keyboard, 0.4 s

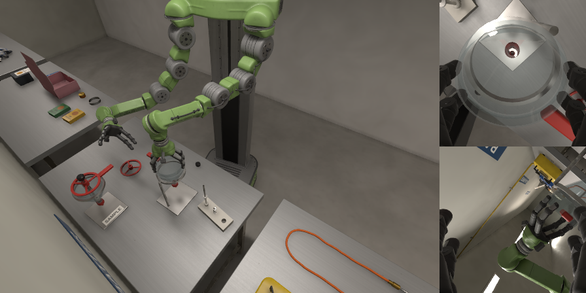R -507 766 763, 52 0 -85, 65 65 40, 126, tips 19 -74 147, 18 74 147, -18 74 147, -18 -74 147. L -260 808 656, -1 100 1, -99 0 -14, 105, tips 20 61 147, 18 -61 146, -18 -61 146, -18 61 146. Base. Camera 1073, -3 73 69, 100 4 0

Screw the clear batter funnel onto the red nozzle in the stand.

L> f9 x15
